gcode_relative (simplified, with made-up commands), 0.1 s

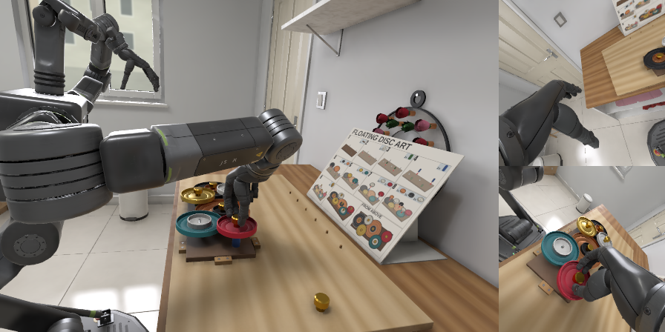R 399 -403 103, 0 0 -100, 5 100 0, 29, tips 15 25 125, 24 70 126, 7 69 125, -10 40 66, -21 39 59. L 280 248 348, 0 0 -100, -100 0 0, 96, tips 15 12 123, 21 -106 124, 4 -106 125, -13 -107 122, -28 -104 102. Base. Camera 158 -883 372, 46 84 -27, 89 -46 7

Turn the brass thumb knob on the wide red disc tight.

T1 G91 G1 X0.4 Y0.4 Z0.0 A0.0 B0.1 C11.3 S29.9
